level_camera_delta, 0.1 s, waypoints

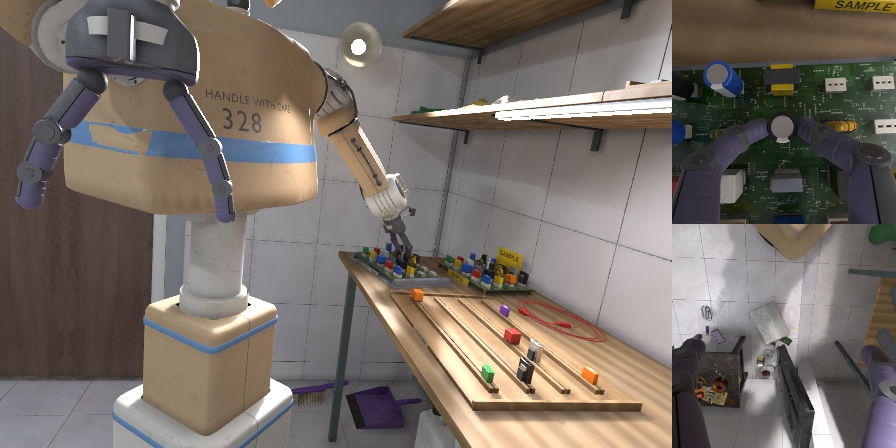R -159 64 337, 0 100 0, 98 0 18, 126, tips 0 -74 146, 0 74 147. L 274 342 1360, 47 86 21, 40 0 -92, 20, tips 0 17 145, 0 -19 146. Base. Camera 1204, 2 19 98, 99 -11 0

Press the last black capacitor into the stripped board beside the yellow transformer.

R500500500500500500500t500500500i500500500 L500500500500500500505t500503500i500497500 B500500500
